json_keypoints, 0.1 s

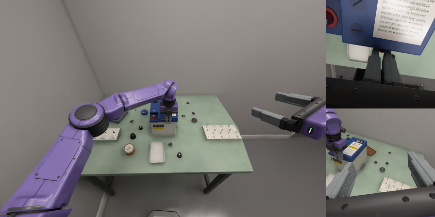R 412 -314 448, 87 39 -31, 47 -85 26, 94. L 563 -1 188, -8 -1 -100, 8 -100 0, 9. Base. Camera 129 5 666, 75 4 -66, 6 -100 0
{"right": {"points": [308.0, -360.0, 485.4, 385.7, -265.5, 433.6, 439.0, -361.8, 463.1]}, "left": {"points": [572.1, 0.0, 307.2, 563.6, -15.3, 187.6, 561.5, 13.2, 187.6]}, "base": [0.0, 0.0, 0.000]}

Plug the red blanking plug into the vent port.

{"right": {"points": [307.6, -360.1, 485.5, 385.3, -265.6, 433.8, 438.6, -361.9, 463.3]}, "left": {"points": [583.8, 0.8, 307.3, 577.6, -10.5, 187.6, 576.1, 9.8, 187.5]}}
